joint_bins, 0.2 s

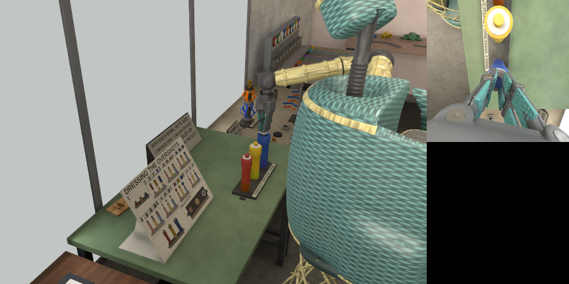R joints 119 82 50 119 -92 -79 -49, 576 -490 230, 0 -1 -100, 100 -9 0, 14. Torso joints 830. Base. Camera -237 1031 1064, 52 -71 -47, -81 -59 0

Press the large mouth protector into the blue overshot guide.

128 128 128 127 128 129 127 19 128 128 128 128
